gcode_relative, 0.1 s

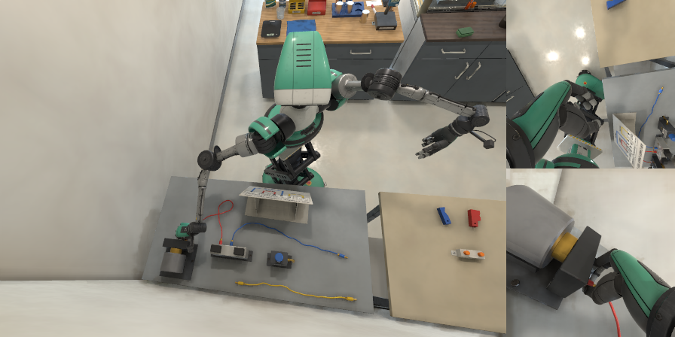R 12 -811 55, -2 -13 -99, -72 -69 11, 9, tips 14 33 124, 25 57 125, 6 58 125, -10 43 56, -22 42 51. L 506 231 408, -30 -82 -49, -8 -49 87, 29, tips 15 -25 125, 24 -69 126, 7 -69 126, -10 -40 66, -21 -39 59. Base. Camera 500 -535 1355, -39 18 -90, 62 77 -11

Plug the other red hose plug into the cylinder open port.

T1 G91 G1 X1.5 Y-1.4 Z0.0 A0.0 B0.0 C0.0 S0.0
T1 M100 (thumb) 1.0 4.0 -3.0
T1 M100 (index) 0.0 -2.0 -1.0
T1 M100 (middle) 0.0 -2.0 -1.0
T2 G91 G1 X0.0 Y0.0 Z0.0 A0.0 B0.0 C0.0 S29.1
